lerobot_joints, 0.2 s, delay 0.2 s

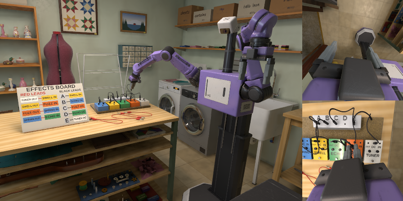R joints 138 25 -59 79 34 -40 19, 364 -777 1043, 8 -45 -89, -98 -18 1, 11. L joints 170 -20 -47 94 59 -115 -7, 383 394 1304, 0 0 -100, 0 -100 0, 94. Torso joints 776. Base. Camera 1129 865 1413, -49 -83 -26, -86 50 3
{"right_j1.pos": 137.6, "right_j2.pos": 25.4, "right_j3.pos": -59.4, "right_j4.pos": 79.0, "right_j5.pos": 34.3, "right_j6.pos": -40.3, "right_j7.pos": 18.7, "right_grip.pos": 11, "left_j1.pos": 169.7, "left_j2.pos": -20.0, "left_j3.pos": -46.7, "left_j4.pos": 93.5, "left_j5.pos": 59.2, "left_j6.pos": -114.8, "left_j7.pos": -6.8, "left_grip.pos": 100, "t1.pos": 776.1, "forward.pos": 0.0, "left.pos": 0.0, "turn_left.pos": 0.0}

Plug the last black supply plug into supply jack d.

{"right_j1.pos": 112.1, "right_j2.pos": 28.9, "right_j3.pos": -60.4, "right_j4.pos": 57.2, "right_j5.pos": 36.9, "right_j6.pos": -36.8, "right_j7.pos": 41.5, "right_grip.pos": 0, "left_j1.pos": 169.9, "left_j2.pos": -20.1, "left_j3.pos": -46.7, "left_j4.pos": 93.7, "left_j5.pos": 59.2, "left_j6.pos": -114.9, "left_j7.pos": -6.8, "left_grip.pos": 100, "t1.pos": 776.1, "forward.pos": 0.0, "left.pos": 0.0, "turn_left.pos": 0.0}
